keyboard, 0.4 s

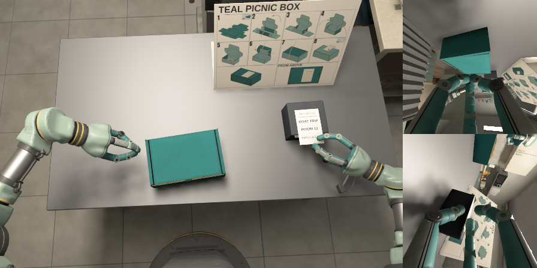R 359 937 211, -83 21 52, -2 -94 34, 22, tips 0 -19 147, 16 9 147, -16 10 147. L -195 862 181, 71 69 -10, -22 36 91, 0, tips 0 7 147, 6 -5 147, -7 -4 147. Base. Camera 1016, 0 97 25, 100 0 0

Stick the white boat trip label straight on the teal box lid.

R> w6 x2 thumb 0 2 1 index -2 -1 0 middle 2 -1 0
